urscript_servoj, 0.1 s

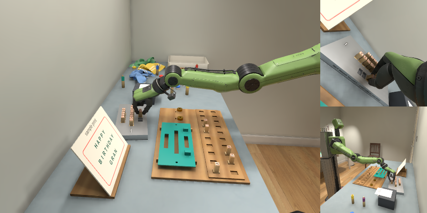R joints 59 26 34 -49 -7, 721 -505 46, 4 -33 -94, 96 -26 13, 4, tips 15 33 124, 16 58 126, 7 45 63, -11 43 56. Torso joints 616. Base. Camera 929 347 482, -30 -86 -42, -95 32 3
servoj([1.0250, 0.4497, 0.5897, -0.8580, -0.1186])
rq_move(243)
set_thumb([0.015, 0.033, 0.124])
set_index([0.016, 0.058, 0.126])
set_middle([0.007, 0.045, 0.063])
set_ring([-0.011, 0.043, 0.056])
set_torso([0.616])
set_base([0.000, 0.000, 0.0000])

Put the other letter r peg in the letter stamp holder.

servoj([1.0248, 0.4523, 0.6212, -0.8897, -0.1193])
rq_move(232)
set_thumb([0.015, 0.029, 0.124])
set_index([0.015, 0.062, 0.126])
set_ring([-0.010, 0.042, 0.056])
set_base([0.000, 0.000, 0.0002])
